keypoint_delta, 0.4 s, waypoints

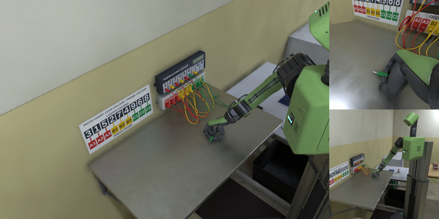R 151 1035 961, -23 90 -38, -84 1 54, 2, tips 18 34 105, 18 58 107, 7 44 66, -10 41 58. Base. Camera 1030, -5 65 76, 100 8 0

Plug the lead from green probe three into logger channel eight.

R500470503498500503506500498t501512494i502488494m500501497r500502497 B500500500
